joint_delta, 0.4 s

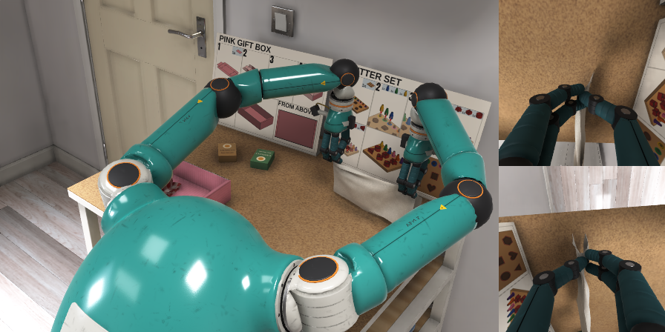R joints 122 52 -67 67 94 -104 -133, 623 -162 138, -1 0 -100, -100 5 1, 0, tips 0 -1 143, 12 13 145, -12 12 145. L joints 134 37 -85 54 -73 96 43, 632 56 137, -1 0 -100, 100 -5 -1, 0, tips 0 4 141, 12 -4 144, -12 3 144. Torso joints 341. Base. Camera -496 -550 897, 67 53 -53, 62 -78 0

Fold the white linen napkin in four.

R482517507561506508540500t500514492i500490496m500489496 L490538502584500482543500t500491495i500507496m500510495
